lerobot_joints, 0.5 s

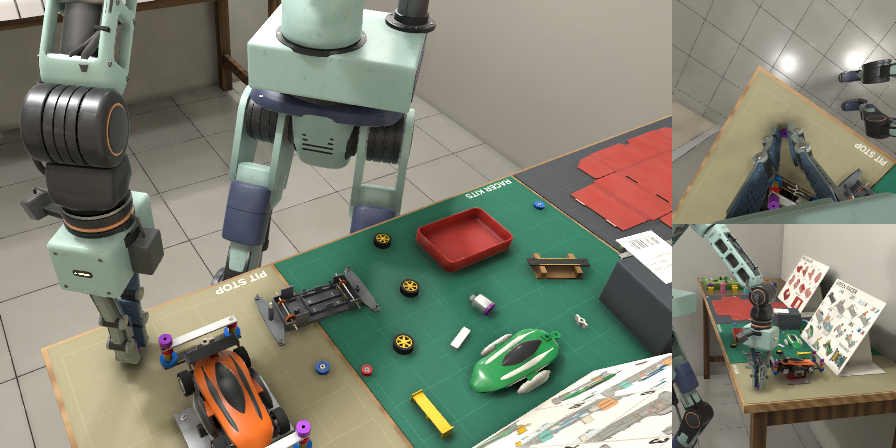R joints 24 51 22 90 -25 44 -85, 572 -86 29, 0 0 -100, -100 -7 0, 13. Torso joints 365. Base. Camera 951 201 576, -76 -12 -64, -21 97 6
{"j1.pos": 24.1, "j2.pos": 50.7, "j3.pos": 21.8, "j4.pos": 90.3, "j5.pos": -24.6, "j6.pos": 43.7, "j7.pos": -85.4, "grip.pos": 9, "t1.pos": 364.8, "forward.pos": 0.0, "left.pos": 0.0, "turn_left.pos": 0.0}

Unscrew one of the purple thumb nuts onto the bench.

{"j1.pos": 23.8, "j2.pos": 51.3, "j3.pos": 21.3, "j4.pos": 90.5, "j5.pos": -24.9, "j6.pos": 42.6, "j7.pos": -84.8, "grip.pos": 17, "t1.pos": 364.7, "forward.pos": 0.0, "left.pos": 0.0, "turn_left.pos": 0.0}
